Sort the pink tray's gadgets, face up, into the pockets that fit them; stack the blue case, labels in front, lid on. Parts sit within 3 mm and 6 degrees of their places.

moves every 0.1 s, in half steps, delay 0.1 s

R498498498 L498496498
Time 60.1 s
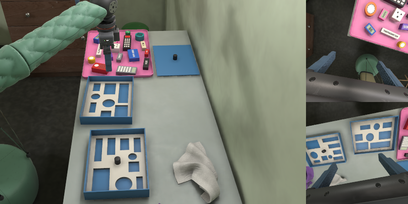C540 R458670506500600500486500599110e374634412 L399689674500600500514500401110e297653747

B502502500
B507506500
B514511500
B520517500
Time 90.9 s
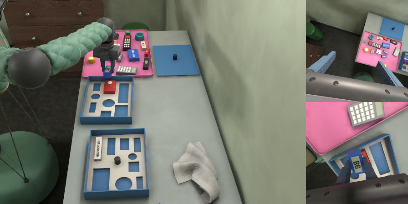C540 R449723560500600500599500483031e408638447 L413626702543590506514500401110e312639774

R533498371500492500500e437536421
R531496375498492500500e439534429
R531496371498490498500e439538434
R531498373498490498500e442536442
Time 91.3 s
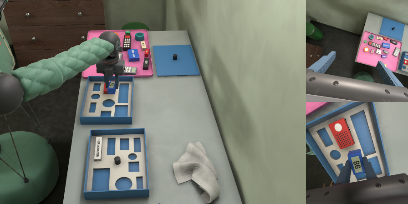C540 R456723532500600501600500490031e392646428 L413626701543590506514500401110e312639774

R531500373500492500500e444536450
R533498373500492500500e446538454
R533496373498490500500e452534462
R531496375498490500500e459530470
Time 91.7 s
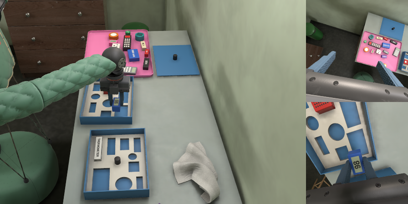C540 R463723504500600501600500497031e377655414 L413626701543590506514500401110e312639774

R531496379498492498500e461526474
R527498389500492498500e467520479
R522500405500492500500
R519502423498494500500
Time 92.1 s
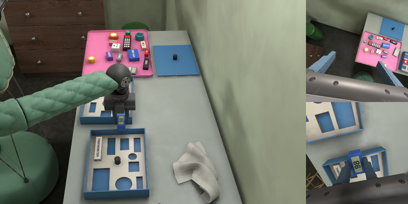C540 R470724478500600501600500504031e366661407 L413626701543590506514500401110e312639774

R514504445
R509506468
R501502488500498500500
R498498498
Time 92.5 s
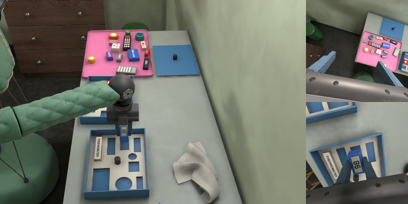C540 R473725467500600500600500506031e362664405 L414626701543590506514500401110e312639774

hold
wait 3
R498494504
R498494506
hold
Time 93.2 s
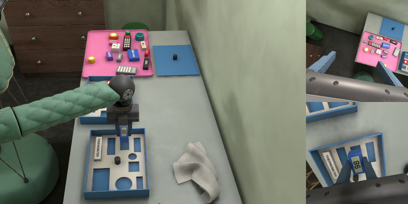C540 R473725468500600501600500507031e362664405 L414626701543590506514500401110e312639774

hold
R498508500
R498520500
R498526500
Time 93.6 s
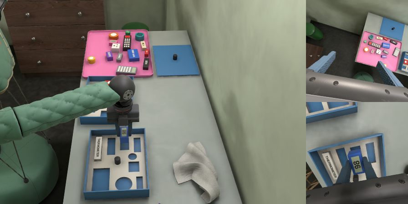C540 R473727468500600501600500507031e363665405 L413626701543590506514500401110e312639774

R496526502
R496524502
R498518500500500498500
R498512500
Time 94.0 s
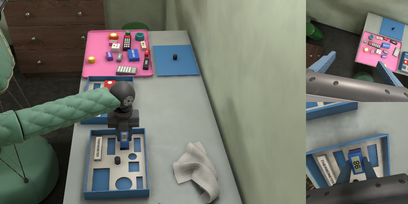C540 R473733468500600500600500507031e363666405 L414626701543590506514500401110e312639774

R496510502
R498512502e514510505
R498512500e514510505
R498514500e512502505
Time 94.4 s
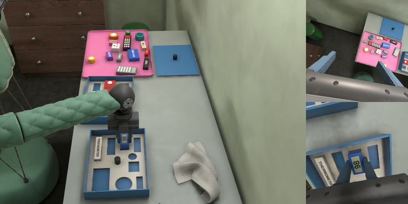C540 R472735468500600501600500507031e363668405 L413626701543590506514500401110e312639774

hold
hold
hold
R498502500
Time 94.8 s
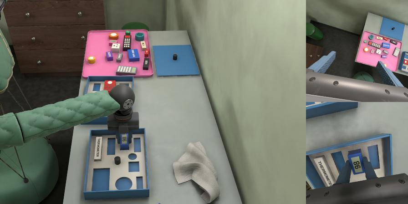C540 R473735468500600501600500507031e363668404 L413626701543590506514500401110e312639774

R498496500
R496494498
hold
R496494496
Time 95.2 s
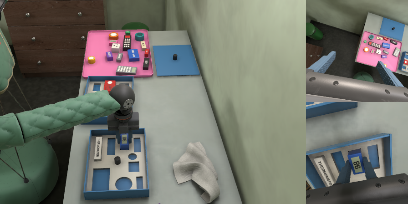C540 R472735467500600501600500507031e363668404 L414626701543590506514500401110e312639774

R496496498
R496500500
R498504502
R498504502
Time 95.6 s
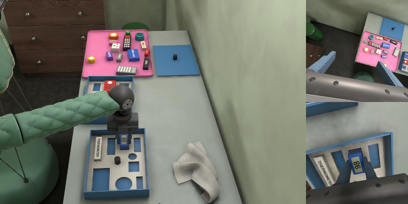C540 R472736467500600501600500507031e362668404 L413626701543590506514500401110e312639774

R498504502
hold
hold
hold
R498500500500500500510
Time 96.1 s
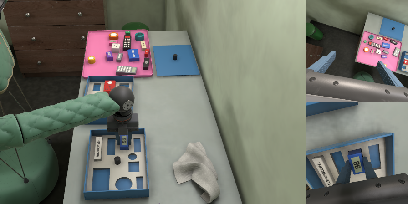C540 R472737467500600500600500507031e363669404 L413626701543590506514500401110e312639774

R498500500500500500506
hold
hold
hold
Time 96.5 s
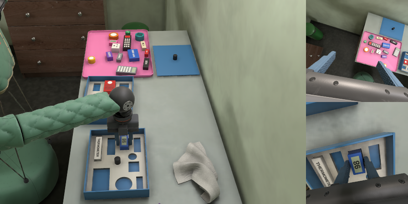C540 R472737467500600500600500507037e363669404 L414626701543590506514500401110e312639774

hold
R498484502
R498472502
R498460502
R496456506
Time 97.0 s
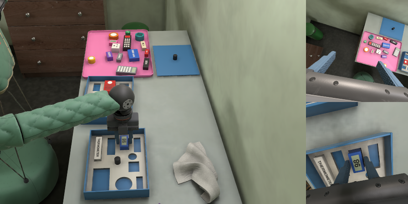C540 R472735467500600500600500507037e362668404 L414626701543590506514500401110e312639774

R495458526
R490466554500500500533e529474517
R486476585
R484486603
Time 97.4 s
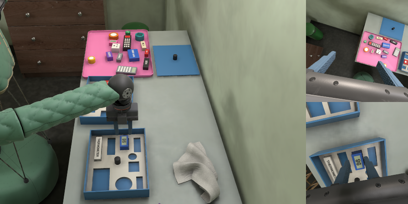C540 R471727473500600500600500507037e364665405 L413626701543590506514500401110e312639774

R483494615
R481494623e568470543
R479496629e572460551
R479498627
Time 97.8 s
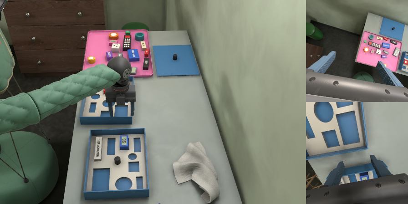C540 R468725498500600500600500507070e375660412 L414626701543590506514500401110e312639774

R479496623
R479496625e579468569
R479498625e579464575
R479496627
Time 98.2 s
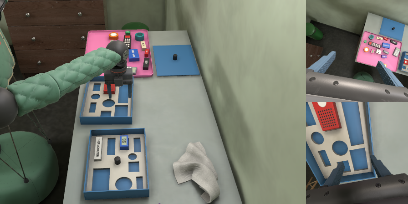C540 R464725525500600500600500507070e390653424 L414626701543590506514500401110e312639774

R481496623
R481496627e578476593
R479498623e574476597
R479496621e570482599
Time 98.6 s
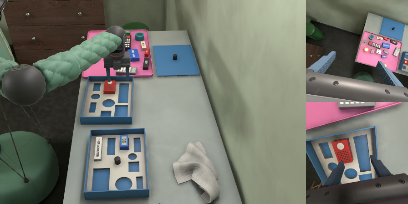C540 R460725554500600500600500507070e406646442 L414626701543590506514500401110e312639774

R481498623e569484607
R481498623e565488611
R479498621e559492612
R479496625e555494618
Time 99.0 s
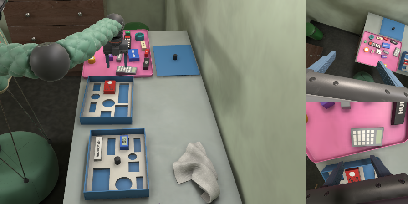C540 R456725581500600500600500507070e420641463 L414626702543590506514500401110e312639774

R481496621e547494618
R481498621
R479496623
R481496623e533504625
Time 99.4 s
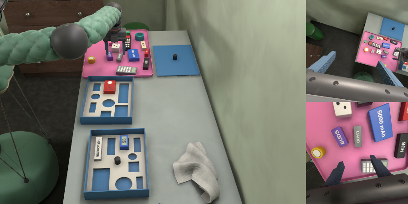C540 R452725609500600500600500507070e430638488 L413626702543590506514500401110e312639774

R481498623e527506627
R481496623e521510627
R481498621e515514625
R481498619e509514626
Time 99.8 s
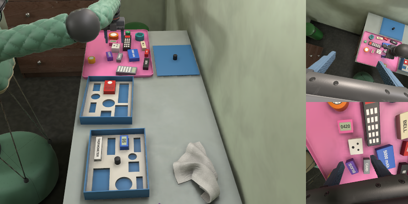C540 R448725637500600500600500507070e435638515 L413627702543590506514500401110e312639774

R481498613
R482500605
R486508589
R489512569
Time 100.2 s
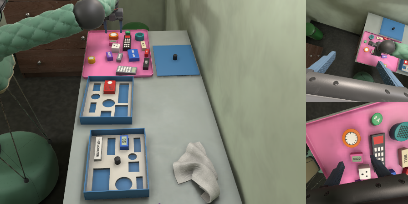C540 R444726663500600500600500507070e436640540 L413626702543590506514500401110e312639774

R492516544
R495518522
R496510506
hold
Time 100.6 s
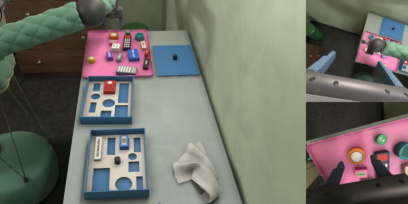C540 R443730674500600500600500507070e436644551 L414626702543590506514500401110e313638774

hold
R498496498500500500500
R498498498
R500510498
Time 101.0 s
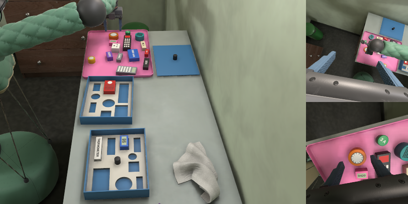C540 R442730675500600500600500507070e436644551 L413626702543590506514500401110e312638774

R500522496
R498526496
R498528496e503522516
R498522496
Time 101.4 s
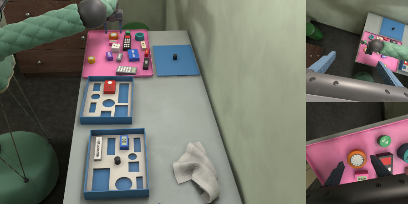C540 R443735674500600500600500507070e436646552 L414626702543590506514500401110e312638774

R498512498
hold
hold
R498496498500500500460
